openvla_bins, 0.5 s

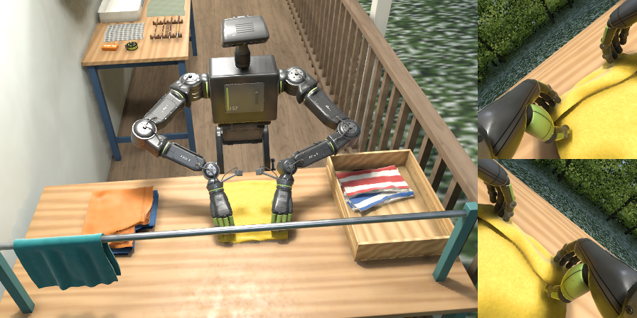R -35 257 1651, 17 84 51, 22 48 -85, 46, tips 15 16 124, 21 77 126, 4 77 125, -13 78 121, -28 80 109. L 136 247 1654, -10 85 51, 12 -50 86, 46, tips 15 -16 125, 21 -78 126, 4 -77 125, -13 -78 122, -27 -80 109. Base. Camera 2119, -3 -75 -66

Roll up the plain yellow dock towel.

130 129 135 115 130 128 121 128 128 128 128 128 128 128 128 128 128 128 128 128 128 128 128 134 127 116 129 127 121 128 128 128 128 128 128 128 128 128 128 128 128 128 128 128 128 128 128
